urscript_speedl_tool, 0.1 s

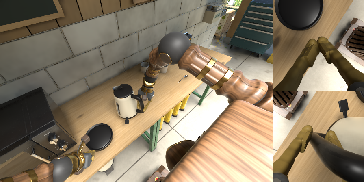R -2 624 445, -26 91 -33, -87 -7 49, 22. L -248 611 182, 6 88 47, 100 -3 -8, 0. Camera 793, -4 73 68, 100 6 0

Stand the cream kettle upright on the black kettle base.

speedl(in_tool([0.198, 0.089, 0.105, 0.09, 0.02, -0.23]), a=5) # right
rq_move(255) # right
speedl(in_tool([-0.024, -0.011, 0.028, 0.09, -0.04, -0.09]), a=5) # left
rq_move(255) # left
